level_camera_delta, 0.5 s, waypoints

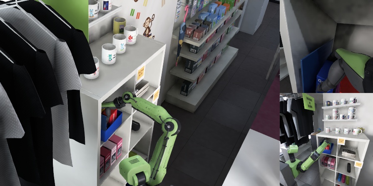R -124 1281 1425, -35 86 -38, -91 -21 36, 75, tips 15 0 124, 20 91 125, 4 89 126, -13 86 122. Camera 2550, 5 60 80, 100 -9 0

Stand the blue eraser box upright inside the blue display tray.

R500500499500500500507t500496500i500504500m500504500r500504500
